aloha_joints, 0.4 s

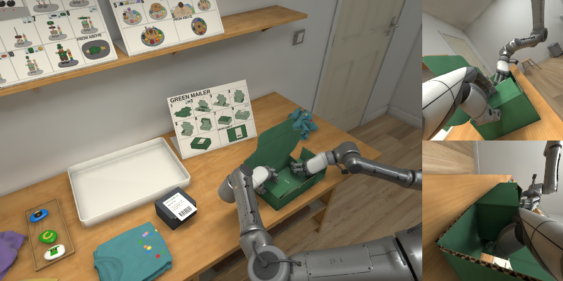R joints 12 23 -30 109 31 -42 -70, 643 -118 850, 82 0 -58, 1 100 1, 0, tips 17 41 133, 25 55 135, 6 54 135, -11 53 131. L joints 43 43 -43 84 123 -56 -72, 629 94 906, 0 -53 -85, -1 85 -53, 37, tips 14 -24 134, 25 -77 135, 6 -77 135, -11 -77 132. Torso joints 782. Base. Camera 174 795 1780, 59 -52 -62, -67 -74 -2
[0.749, 0.751, -0.755, 1.472, 2.139, -0.974, -1.262, 0.35, 0.014, -0.024, 0.134, 0.025, -0.077, 0.135, 0.006, -0.077, 0.135, -0.011, -0.077, 0.132, 0.203, 0.410, -0.529, 1.903, 0.535, -0.733, -1.229, 0.00, 0.017, 0.041, 0.133, 0.025, 0.055, 0.135, 0.006, 0.054, 0.135, -0.011, 0.053, 0.131, 0.782, 0.000, 0.000, 0.000]

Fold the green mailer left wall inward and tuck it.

[0.879, 0.801, -0.958, 1.598, 1.884, -0.893, -0.971, 0.35, 0.014, -0.025, 0.134, 0.025, -0.077, 0.135, 0.006, -0.078, 0.135, -0.011, -0.078, 0.132, 0.193, 0.405, -0.532, 1.892, 0.523, -0.701, -1.249, 0.00, 0.009, 0.062, 0.124, 0.022, 0.044, 0.130, 0.006, 0.048, 0.131, -0.011, 0.050, 0.129, 0.782, 0.000, 0.000, 0.000]
